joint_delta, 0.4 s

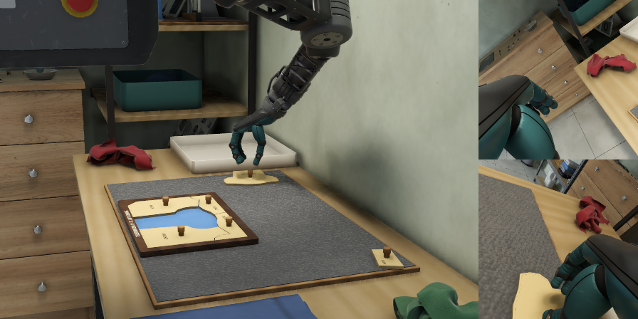R joints 52 65 -80 61 -48 46 99, 530 -495 71, -1 2 -100, 65 76 1, 29, tips 15 25 125, 21 68 125, 4 69 125, -13 70 122. L joints 26 -9 -37 119 -15 -115 29, 460 -4 332, 0 0 -100, -100 0 0, 96, tips 15 12 123, 21 -106 124, 4 -106 125, -13 -107 122. Torso joints 442. Base. Camera -971 -9 478, 93 -29 -25, -29 -96 1

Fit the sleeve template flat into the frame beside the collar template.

R505471498449493487516499t500500500i500501500m499500499r500500500 B500500500
